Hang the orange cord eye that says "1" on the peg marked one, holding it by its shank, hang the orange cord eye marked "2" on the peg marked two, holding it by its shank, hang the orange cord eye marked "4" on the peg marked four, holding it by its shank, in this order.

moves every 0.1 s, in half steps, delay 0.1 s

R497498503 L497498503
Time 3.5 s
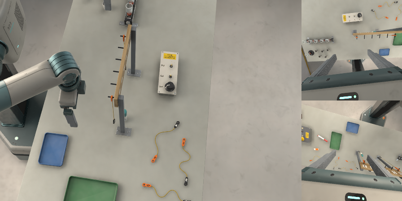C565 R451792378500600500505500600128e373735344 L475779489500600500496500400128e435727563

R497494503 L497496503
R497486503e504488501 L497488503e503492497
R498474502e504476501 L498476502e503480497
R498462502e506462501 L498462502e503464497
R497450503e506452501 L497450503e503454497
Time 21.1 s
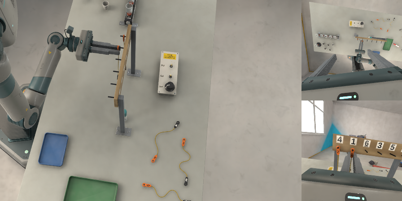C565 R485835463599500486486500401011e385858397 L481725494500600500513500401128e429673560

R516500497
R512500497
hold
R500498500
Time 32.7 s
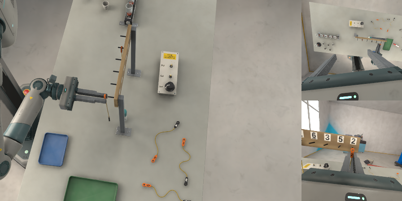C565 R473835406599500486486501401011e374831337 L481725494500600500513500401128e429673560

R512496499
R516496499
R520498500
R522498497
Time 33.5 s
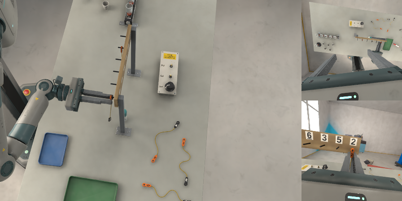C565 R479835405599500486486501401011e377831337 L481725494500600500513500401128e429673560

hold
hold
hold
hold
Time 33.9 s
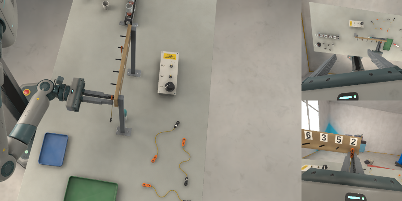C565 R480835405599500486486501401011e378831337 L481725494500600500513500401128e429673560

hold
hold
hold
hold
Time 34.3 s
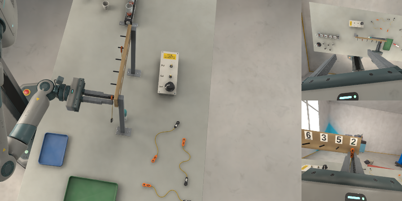C565 R480835405599500486486501401011e378831337 L481725494500600500513500401128e429673560

hold
hold
hold
hold
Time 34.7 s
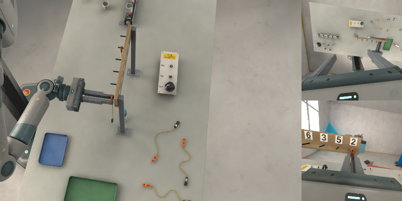C565 R480835405599500486486501401011e378831337 L481725494500600500513500401128e429673560

hold
hold
hold
hold
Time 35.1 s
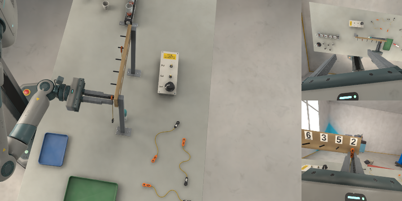C565 R480835405599500486486501401011e378831337 L481725494500600500513500401128e429673560

hold
R497498503500500500522
hold
hold
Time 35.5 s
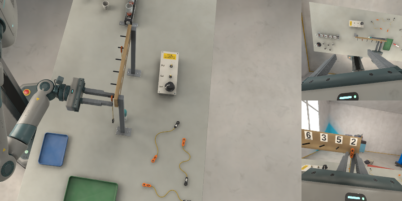C565 R480835405599500486486501401033e378831337 L481725494500600500513500401128e429673560

hold
hold
hold
hold
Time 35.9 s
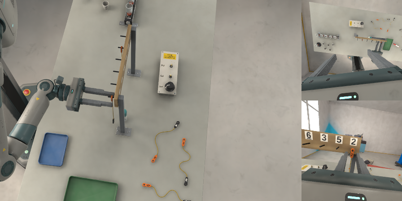C565 R479835405599500486486501401033e378831337 L481725494500600500513500401128e429673560

hold
hold
hold
hold
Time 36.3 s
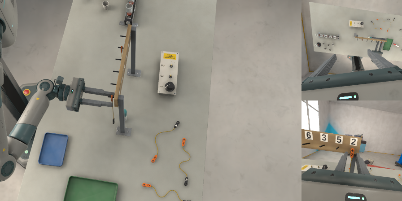C565 R479835405599500486486501401033e378831337 L481725494500600500513500401128e429673560

hold
hold
hold
hold
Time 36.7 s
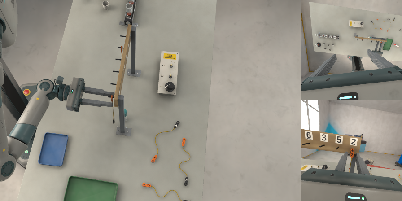C565 R479835405599500486486501401033e378831337 L481725494500600500513500401128e429673560

hold
hold
hold
hold
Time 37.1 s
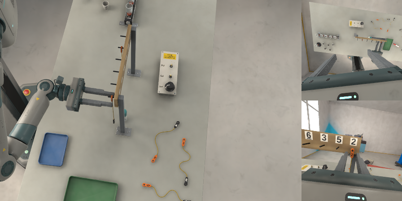C565 R479835405599500486486501401033e378831337 L481725494500600500513500401128e429673560

hold
hold
hold
hold
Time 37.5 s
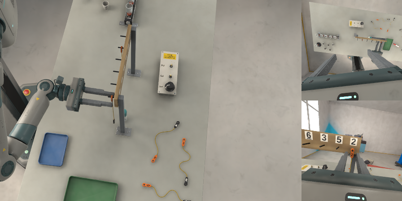C565 R479835405599500486486501401033e378831337 L481725494500600500513500401128e429673560

hold
hold
hold
hold
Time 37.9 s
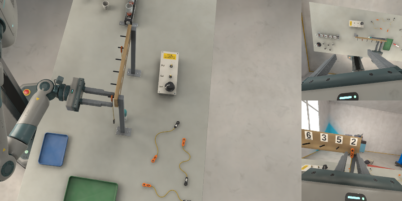C565 R479835405599500486486501401033e378831337 L481725494500600500513500401128e429673560

hold
hold
hold
R479498505
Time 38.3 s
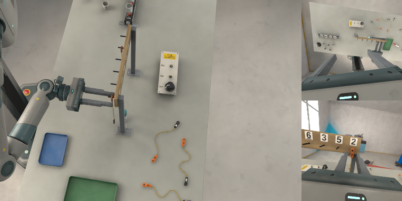C565 R479835405599500486486501401033e378831337 L481725494500600500513500401128e429673560

R457498507
R426502510500500502500
R409512504505500503500e445490494
R422544478519504512500e453476480
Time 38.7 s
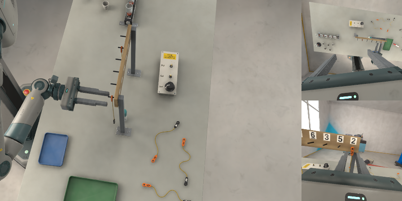C565 R474835406599501486486501401033e374831337 L481725494500600500513500401128e429673560

R449578446535510521500
R489594412551518528500
R517592390560524530500
R538574383565530527500
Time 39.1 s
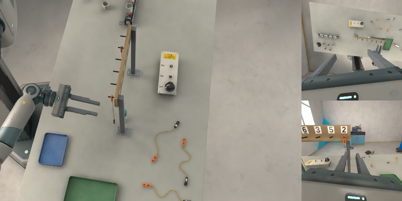C565 R465848397597515482479519404033e367826332 L481725494500600500513500401128e429673560

R551556385567536524500
R559536395568540522500
R567522405568542522500e555454463
R575514420568542520500e563462470
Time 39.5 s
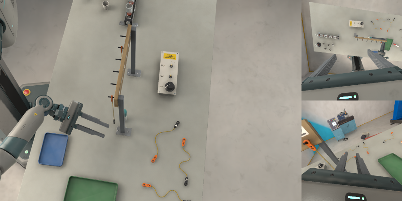C565 R474857377589537474457549424033e371816324 L481725494500600500513500401128e429673560

R579512432568544520500e565472480
R584514445566546522500
R586516455565546525500
R587524467562546530500
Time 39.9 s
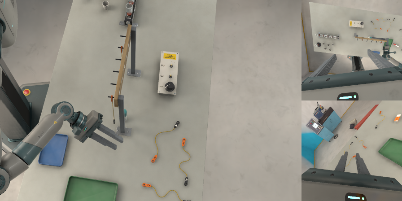C565 R488860366576558471436565460033e381811320 L481725494500600500513500401128e429673560

R587534479561544534500
R588544491560544538500
R589552503558544541500
R589562515555544545500
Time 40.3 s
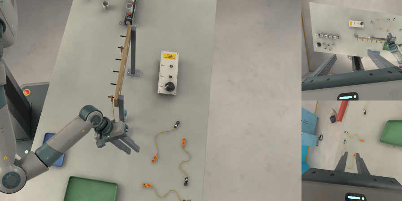C565 R503867361556580477418558502033e395815324 L481725494500600500513500401128e429673560

R588568528550542549500
R581570535544540552500
R574570537536538552500
R562574531527536549500
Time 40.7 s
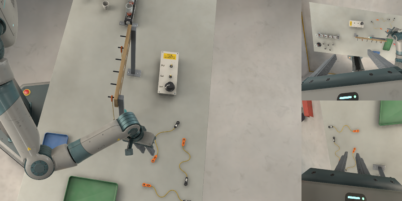C565 R518879365527596492411528536033e417822338 L481725494500600500513500401128e429673560

R549584520516534546500
R531584510507526533500
R513578503502514520500
R502556500
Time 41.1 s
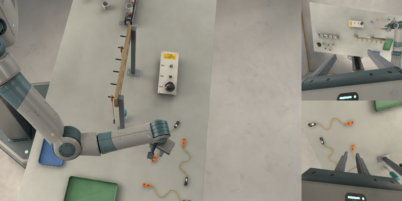C565 R526891369503600500415502552033e439822355 L481725494500600500513500401128e429673560

R496532499
hold
hold
hold
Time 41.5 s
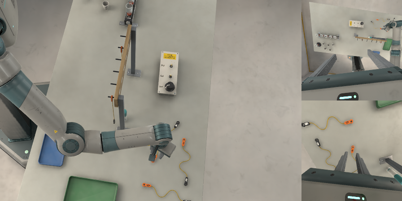C565 R526898368499600500416499554033e442822359 L481725494500600500513500401128e429673560

R498502500
R497522503
R495546505500502498500
R495562507
